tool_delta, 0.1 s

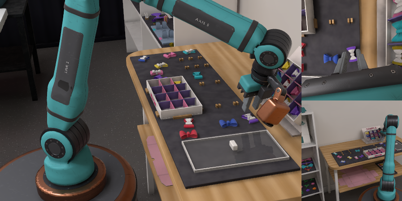R 272 602 1136, -13 93 35, 93 0 36, 25. Camera 658, -2 45 89, 100 5 0

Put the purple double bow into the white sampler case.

R493499519500500500500
